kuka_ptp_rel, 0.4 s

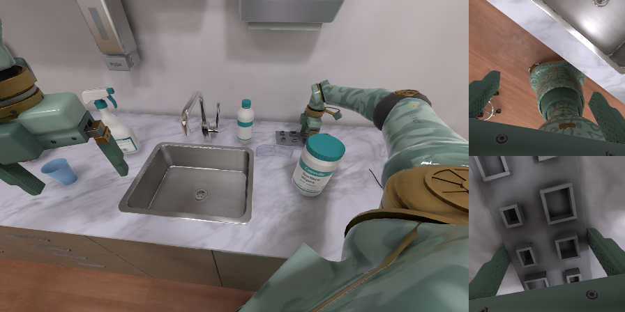R joints 81 73 -90 50 -108 86 -94, 440 -671 17, 0 0 -100, -71 70 -1, 95. L joints 136 17 -105 99 154 -100 85, 440 37 293, 0 0 -100, -35 -94 0, 110. Torso joints 269. Base. Head -38 45. Camera 160 -51 506, 56 -43 -71, -61 -79 0

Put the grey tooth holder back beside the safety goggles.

R: PTP_REL {A1 -0.51, A2 -0.35, A3 0.05, A4 -0.53, A5 0.43, A6 -0.50, A7 -0.05}
R: GRIP(88.7)
L: PTP_REL {A1 -0.02, A2 -0.04, A3 -0.01, A4 -0.06, A5 0.01, A6 -0.01, A7 -0.01}
